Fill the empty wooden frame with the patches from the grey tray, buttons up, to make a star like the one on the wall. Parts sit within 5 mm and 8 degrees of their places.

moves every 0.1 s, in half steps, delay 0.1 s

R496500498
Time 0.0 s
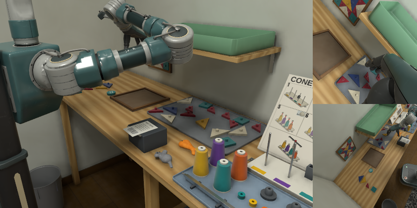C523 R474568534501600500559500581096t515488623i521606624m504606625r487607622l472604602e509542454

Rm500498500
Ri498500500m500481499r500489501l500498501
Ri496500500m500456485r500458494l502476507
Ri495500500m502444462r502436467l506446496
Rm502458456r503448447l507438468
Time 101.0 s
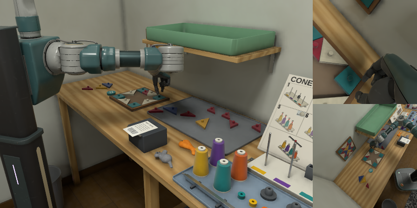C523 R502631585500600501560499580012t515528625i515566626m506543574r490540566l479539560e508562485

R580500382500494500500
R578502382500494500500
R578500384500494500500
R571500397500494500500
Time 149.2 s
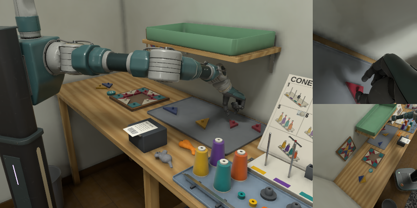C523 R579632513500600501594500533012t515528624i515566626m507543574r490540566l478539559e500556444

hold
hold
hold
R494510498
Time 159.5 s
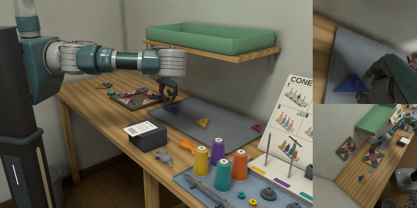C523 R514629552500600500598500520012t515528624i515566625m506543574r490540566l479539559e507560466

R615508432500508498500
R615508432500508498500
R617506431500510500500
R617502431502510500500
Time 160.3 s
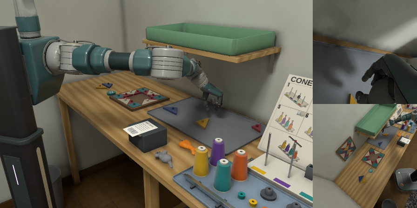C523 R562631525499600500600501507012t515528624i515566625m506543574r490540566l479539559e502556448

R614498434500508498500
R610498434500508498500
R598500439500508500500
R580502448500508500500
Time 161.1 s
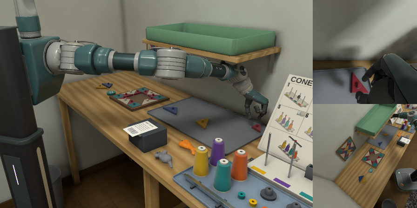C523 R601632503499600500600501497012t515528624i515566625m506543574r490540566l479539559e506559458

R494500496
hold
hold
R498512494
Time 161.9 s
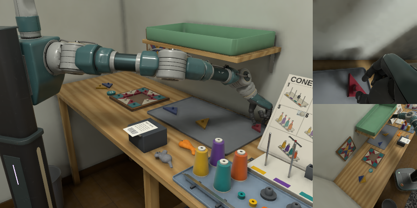C523 R604636501499600500600501497012t515528624i515566625m506543574r490540566l479539559e506561462

R490514499
hold
hold
hold
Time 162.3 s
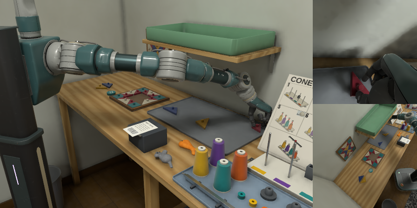C523 R604640501500600500600500497012t515528624i515566625m506543574r490540566l479539559e506562463

Rt500501500i500498500
Rt500503500i500495500
hold
Rt500503500i501495500
Rt500503500i501495500
Ri501495500
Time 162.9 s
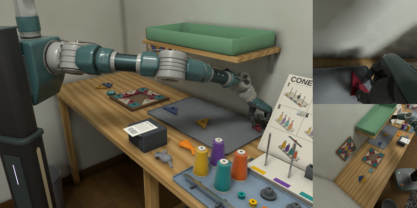C523 R604640501500600500600500497007t515531624i515562625m506543574r490540566l479539559e506562463

Rt500503500i500495500
Rt500501500i500497499
Rt501505499i501494498m500500498r500500498l500500499
Rt500505499m500500497r500500497l500500497
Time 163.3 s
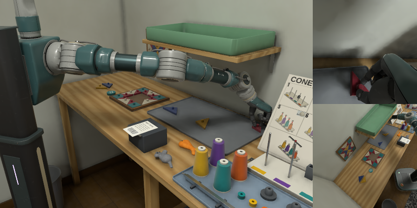C523 R604639501500600500600500497003t515532624i516558626m506543574r490540566l479539559e506562463

R488496499t500506498i501494498m500500497
R486480501m500500497r500500497
R480464503m500500497r500500497l501501498
R459458519t501506499m500500497l501501498
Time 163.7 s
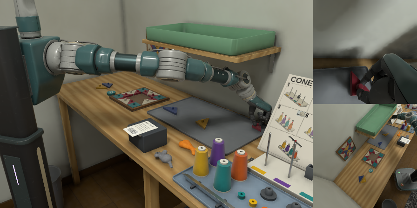C523 R604639501500600500600500497001t515534624i516556625m506544571r490540563l479539557e506562462

R434462535500498500500i501494498m500500497r500501497l501501498
R408476553500496500500m500500497l500500498
R392490562500494500500t501507498i501493498m500500497r500501498l500500498
R385500568500494502500m500500497r500501498l500500498
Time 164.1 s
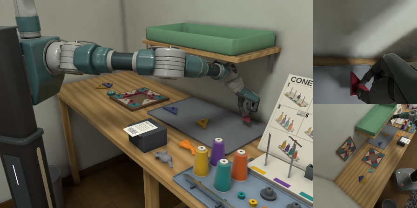C523 R590631509500600500600500498001t515534624i516556625m506544567r490541559l479540554e504557454

R383502569500494502500t501508498i501492498m500500497r500501498l500501498
R383502569500494502500m500501498
R382502567500494500500m500501498r500501498
R383500569500494502500
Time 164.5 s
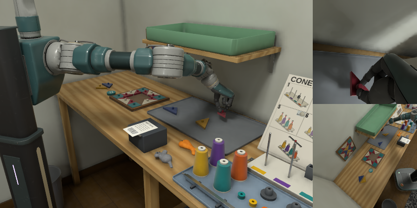C523 R568631523500600500600500502001t515534624i516556626m506545564r490542557l478541552e503556450

R383502569500494502500
R383500569500494502500
R383500569500494500500
R383498569500494500500
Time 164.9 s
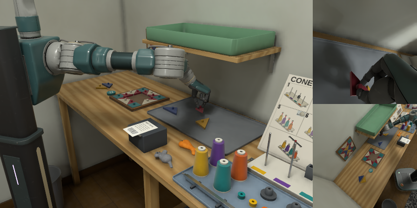C523 R545631537500600500600500506001t515534624i516556626m506545563r490542556l478541551e504557453

R383496569500494502500
R385492568500494502500e515524573
R384488566500494502500e512520579
R385488568500494500500
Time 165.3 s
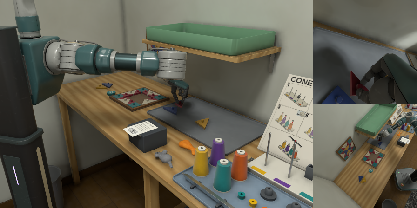C523 R522630551500600500599500510001t515534624i516556626m506545563r490542556l478541551e507561464

R382494567500494500500
R382500567500494500500
R384502566500494502500
R386506566498494502500e484526607
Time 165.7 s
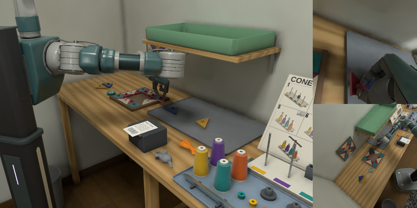C523 R499629565500600500599499515001t515534624i516556626m506545563r490542556l478541551e508566483

R392508564500494500500e476524606
R406510553500496500500e474524588
R423512542500496500500e475520570
R444510530
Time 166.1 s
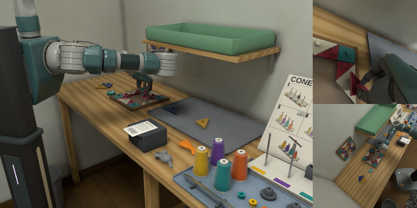C523 R479630577500600500598500518001t515534624i516556626m506545563r490542556l478541551e503571504

R461508521
R479504510
hold
hold
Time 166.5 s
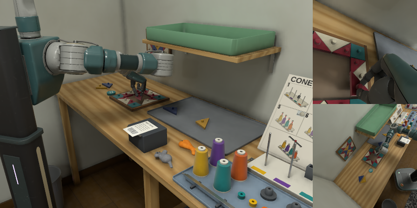C523 R473632581500600500598500519001t515534624i516556626m506545563r490542556l478541551e500573513

hold
R500510496500506500500
R502520494500512500500
R500526496
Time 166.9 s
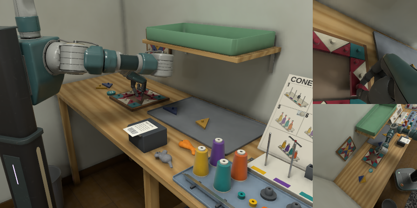C523 R473633581500600500599500516001t515534624i516556626m506545563r490542556l478541551e500573513

R498524498
R496520498
R498514496
R499508490
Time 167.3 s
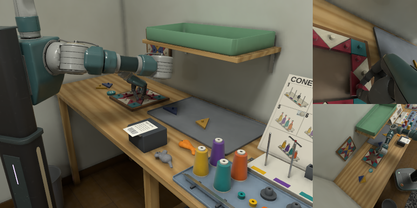C523 R474637580500600500599500514001t515534624i516556626m506545563r490542556l478541551e499576513

R501504482
R499504484
R497506492
hold
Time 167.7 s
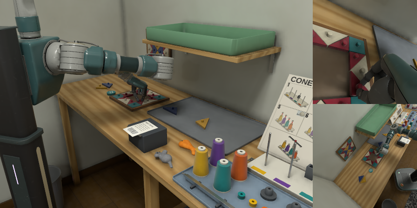C523 R474638578500600501599500514001t516534624i516556626m506545563r490542556l478541551e500576511

R498504498
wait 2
Rt500504499i500496499
Rt500501500i500501500
Rt500499500
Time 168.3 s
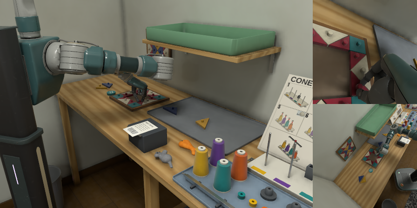C523 R474639578500600500599500514002t516534624i516556625m506545563r490542556l478541551e500576511

Rt500498500i500502500
Rt500498500i500502500
Rt500498500i499503500
Rt500495500i499508500m500498503r500500503l500499502
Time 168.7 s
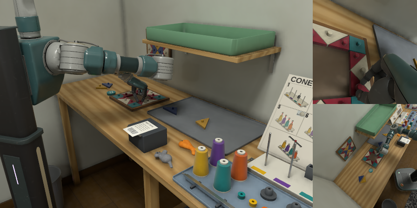C523 R474639578500600500599500514005t515531625i516558626m506545563r490542556l478541551e500576511

Rt500496500m500498505r500499504l501498505
Rt500498500m500499508r500498507
Rl500499503
Rm500500504r500500504l500500502
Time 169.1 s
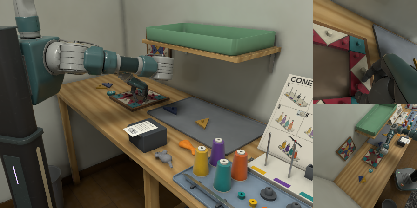C523 R474639578500600500599500514012t515527625i515565626m507543568r490541560l479539555e500577511

Rm500500502r500500502l500500502
R498490498m500500502r500500502
R502474496m500500502l500500502
R521460484500502500500r500500502
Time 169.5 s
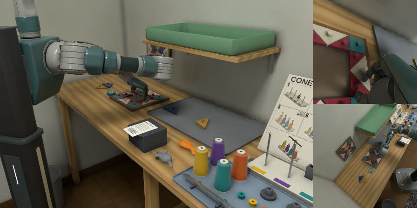C523 R474638578500600500599500514012t515527625i515566626m507543572r490540565l478539558e500576511

R550456468500504500500m500501502e526464446
R581464450500506500500
R602480439500506500500
R610496434500506500500
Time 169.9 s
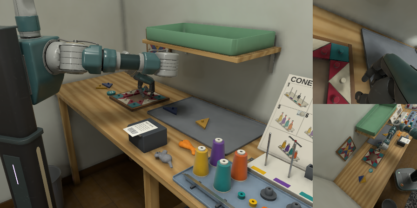C523 R486630571500600500599500511012t515527625i515566626m507544574r490540566l478539559e504570502

R612504434500506500500
R600506441500506500500
R583508450500506498500
R560510464
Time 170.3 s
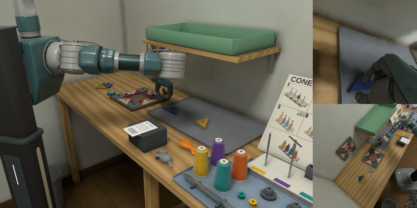C523 R508631559499600500600501507012t515527625i515566626m507544575r490540566l478539559e508566480

R540508475
R523504484500502500500
R507502491
hold
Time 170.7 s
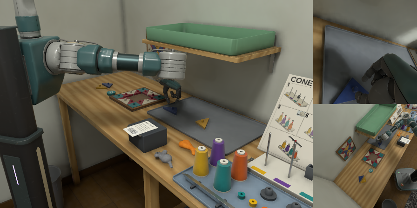C523 R516632554500600500600500505012t515527625i515566626m507544575r490540566l478539559e508564472

hold
hold
R498512498
R500524496
R500530496
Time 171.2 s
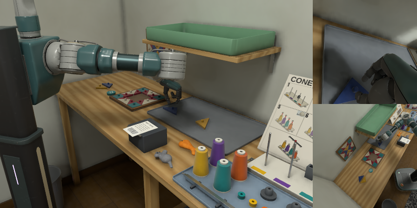C523 R516634554500600500600500505012t515527625i515566626m507544575r490540566l478539559e508564472

R498528496
R496522498
R496516500
R496508500
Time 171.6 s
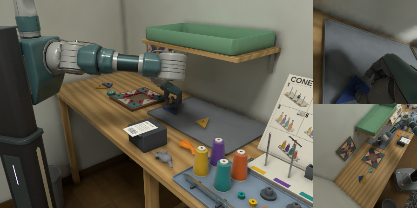C523 R516638554500600500600500505012t515527625i515566626m507544575r490540566l478539559e508565473

hold
hold
Rt499504500i500496500
Rt499506500i500494500
Rt500506500
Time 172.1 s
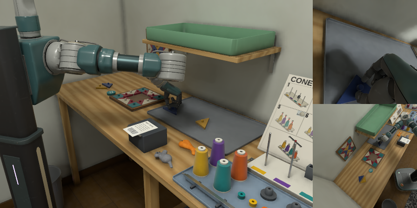C523 R516639554500600500600500505010t515529625i515564626m507544575r490540566l478539559e508566473

Rt500503500i500500499
Rt501505498i501494498m499500499r500500499
Rt501509497i502490497m500500497r500500497l501500498
hold
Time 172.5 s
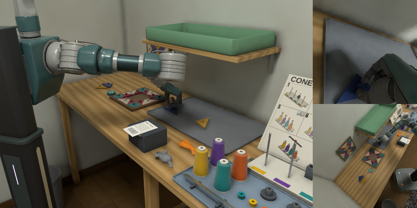C523 R516639554500600500600500505002t515534624i516560625m506544574r490540566l478539559e508566473

Rm500500497r500500497l501501497
R496496498m500500497r500500497
R494482500500498500500t501508498m500500497l500500498
R490464505500494500500m500500497r500500497l500500498
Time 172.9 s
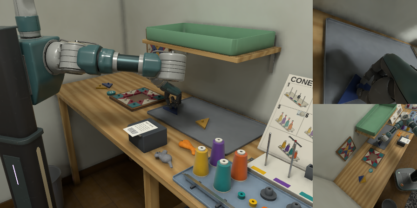C523 R516639554500600500600500505001t515535624i516558625m506544570r491541562l479540556e508566473

R476448522500480500500m500500497l500500498
R457446539500464498500m500500497r499500497l500501498
R436462559500446498500e502496526
R425482570500436500500t501507498m500500497r500501497l500501498
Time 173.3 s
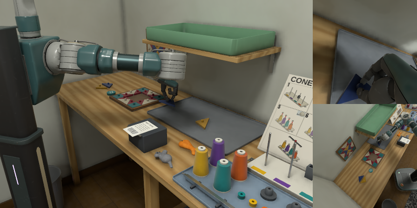C523 R511629559500600500598500522001t515535624i516558625m507544567r490540559l479541553e508564473

R421496576500430500500
R421500576500430500500
R421502576502430500500m500501498r499501499l500501499
R421502576502432500500
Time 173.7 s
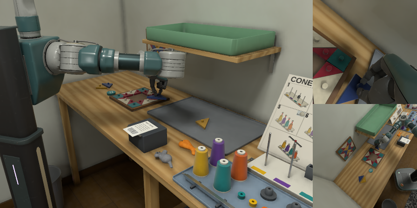C523 R496628575500600499576500565001t516535624i516558625m507544564r490541557l478541552e508565480

R421504574500432500500
R425508570500436500500r500501499e494506553
R434510561502444500500
R447510550502454500500
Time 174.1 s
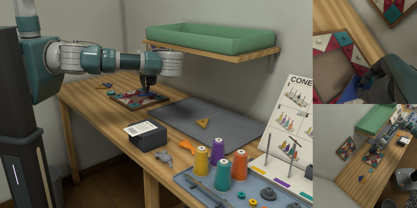C523 R481630590500600499540501592001t516535624i516558625m507545563r490542556l478542551e507567491

R460510535500466500500
R474508522500478500500
R485504509
hold
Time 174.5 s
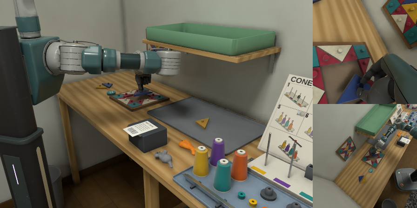C523 R474631597500600500519500598001t516535624i516558625m507545563r490543556l478542551e506568498

hold
hold
R500512496500504500500
R502522496500508500500
R500528496
